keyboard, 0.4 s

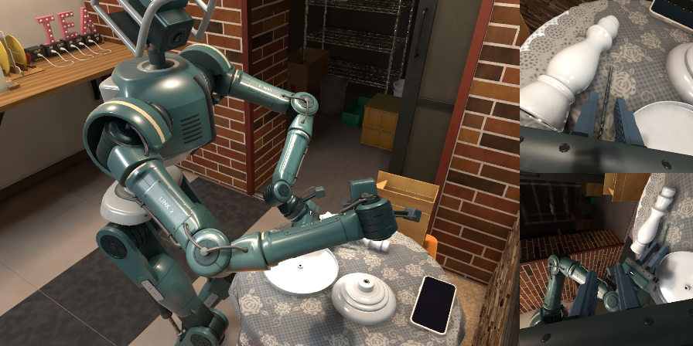R 214 555 751, 7 45 89, 14 88 -46, 24. L 192 788 872, 73 66 -18, -24 0 -97, 22. Base. Camera 1562, -1 54 84, 100 1 0

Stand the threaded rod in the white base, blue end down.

L> a1 w1 x16
